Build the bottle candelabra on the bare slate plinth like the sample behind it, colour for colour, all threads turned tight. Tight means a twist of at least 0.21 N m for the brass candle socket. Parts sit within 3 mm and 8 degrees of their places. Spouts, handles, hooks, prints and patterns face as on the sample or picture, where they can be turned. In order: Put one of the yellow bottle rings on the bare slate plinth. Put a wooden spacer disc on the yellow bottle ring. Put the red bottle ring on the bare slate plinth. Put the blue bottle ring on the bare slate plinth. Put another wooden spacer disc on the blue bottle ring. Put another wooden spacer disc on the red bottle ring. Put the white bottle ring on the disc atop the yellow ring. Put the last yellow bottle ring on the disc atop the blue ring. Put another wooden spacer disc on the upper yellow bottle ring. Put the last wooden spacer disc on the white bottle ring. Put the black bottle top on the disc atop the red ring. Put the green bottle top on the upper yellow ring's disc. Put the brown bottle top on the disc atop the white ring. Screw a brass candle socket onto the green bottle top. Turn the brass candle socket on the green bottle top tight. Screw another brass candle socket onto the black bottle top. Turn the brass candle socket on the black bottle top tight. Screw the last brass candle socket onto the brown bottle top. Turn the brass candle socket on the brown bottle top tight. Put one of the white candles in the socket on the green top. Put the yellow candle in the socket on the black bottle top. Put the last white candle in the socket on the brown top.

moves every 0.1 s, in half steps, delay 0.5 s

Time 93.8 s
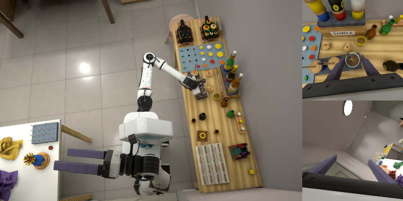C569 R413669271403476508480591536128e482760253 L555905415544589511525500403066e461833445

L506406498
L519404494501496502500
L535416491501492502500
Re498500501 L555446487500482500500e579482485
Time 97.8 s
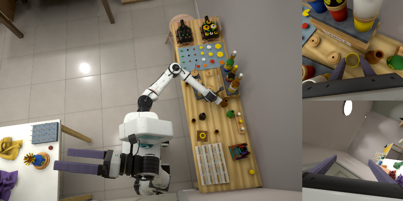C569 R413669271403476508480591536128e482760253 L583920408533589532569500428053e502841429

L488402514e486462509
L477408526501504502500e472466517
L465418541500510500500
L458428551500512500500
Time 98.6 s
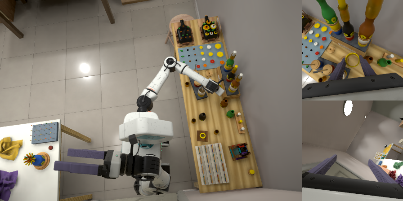C569 R413669270403476508480591536128e482760253 L578881414534589530566500425053e493828435

L441468570500518500500
L439478572500518500500
L438486575500518500500
L438492575501516502500
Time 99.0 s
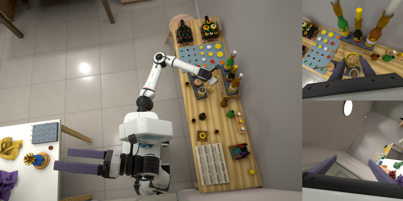C569 R413669271403476508480591536128e482760253 L568871426537589526557500418053e481827441

L444496567501512502500
L453502555500510500500
L471512535502506499500
L487520517
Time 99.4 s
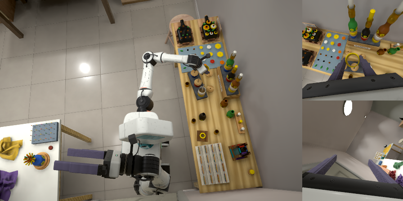C569 R413669271403476508480591536128e482760253 L555864441541589521546500411053e462830445

L496516506
hold
hold
hold
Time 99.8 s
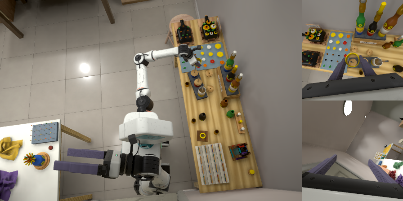C569 R413669271403476508480591536128e482760253 L544865455542589517537500407053e446833445

L501518497498502501500
L501540497e491506497
L500566500e484510497
L500582500e480508496
L500592500e482504495
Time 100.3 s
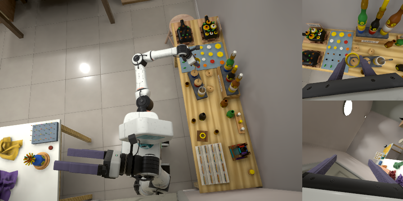C569 R413669271403476508480591536128e482760253 L543867456542589517537501407053e444834445

L500594500
L500588500
L498574501
L498548501
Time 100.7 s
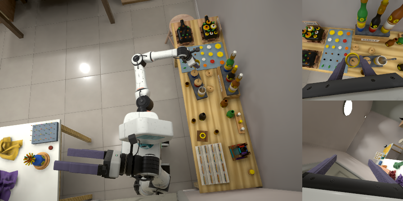C569 R413669271403476508480591536128e481760253 L543877456542589516536500407053e441835444

L499528498
L499518498
L500516500
hold
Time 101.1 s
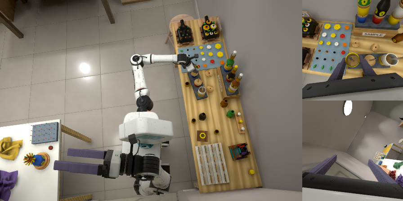C569 R413669271403476508480591536128e482760253 L543895456542589516536500407053e440835444

L500502500
hold
hold
L500502500500500500513
